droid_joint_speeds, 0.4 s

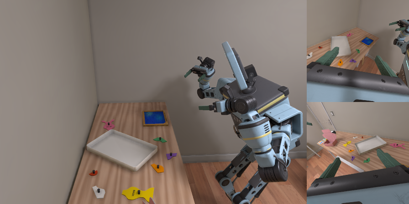R joints 35 64 68 140 -70 92 18, 310 -368 434, 82 44 -37, 48 -88 0, 110. L joints 99 46 -19 116 -75 79 -3, 458 160 472, 33 -87 -38, -94 -33 -5, 110. Torso joints 392. Base. Camera 1027 1121 980, -25 -88 -41, -96 27 1

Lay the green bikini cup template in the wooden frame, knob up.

[-0.01, 0.00, -0.02, 0.00, -0.01, -0.01, -0.01, 0.00, 0.00, -0.01, -0.01, -0.02, -0.01, 0.00, -0.01, 0.00, 0.000, 0.041, 0.005, -0.026]
